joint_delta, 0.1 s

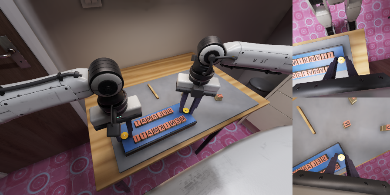R joints 89 76 -88 128 -90 91 89, 344 -317 59, 0 0 -100, -61 -79 0, 31. L joints 86 7 -86 103 87 -94 -88, 347 -43 59, 0 0 -100, 7 100 0, 32. Torso joints 293. Base. Head -25 47. Camera 142 -34 461, 62 -29 -73, -42 -91 0

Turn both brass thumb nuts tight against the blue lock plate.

R551500455501511496226500 L510496500498508496778500 T495 E501500
